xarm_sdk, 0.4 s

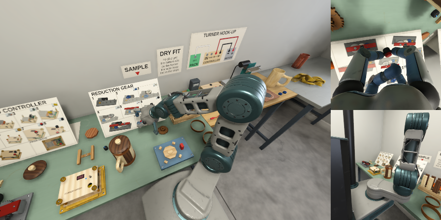R 513 87 136, 58 34 -74, 46 61 64, 33, tips 0 -20 157, 34 0 161, 0 32 158, 24 0 98. Base. Camera 15 133 698, 65 -26 -71, -37 -93 0
arm.set_servo_cartesian([513.4, 87.3, 136.1, 139.0, 11.2, 133.1])
arm.set_gripper_position(177)
arm.move_thumb(0.0, -19.9, 156.6)
arm.move_index(33.9, 0.0, 160.6)
arm.move_middle(0.0, 32.5, 157.6)
arm.move_ring(23.6, 0.0, 98.4)
base.move(0.0, 0.0, 0.0)

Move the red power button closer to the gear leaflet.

arm.set_servo_cartesian([513.3, 87.2, 118.8, 139.1, 11.1, 133.1])
arm.set_gripper_position(166)
arm.move_thumb(0.0, -17.9, 155.7)
arm.move_index(26.9, 0.0, 158.7)
arm.move_middle(0.0, 32.3, 157.8)
arm.move_ring(23.6, 0.0, 98.1)
base.move(0.2, 0.0, 0.0)
